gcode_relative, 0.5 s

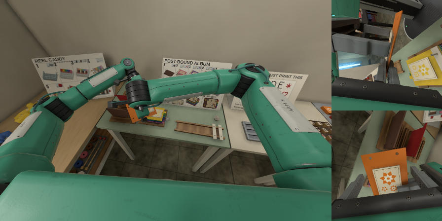R 473 156 980, 43 25 -87, 75 43 50, 110. L 529 129 982, -69 -53 -49, 43 24 -87, 5. Camera 133 6 1391, 64 4 -77, 6 -100 0

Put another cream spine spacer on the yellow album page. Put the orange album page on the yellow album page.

T1 G91 G1 X4.5 Y2.5 Z-9.2 A0.4 B0.0 C-0.2 S94.0
T2 G91 G1 X0.0 Y0.0 Z0.0 A0.0 B0.0 C0.0 S0.0
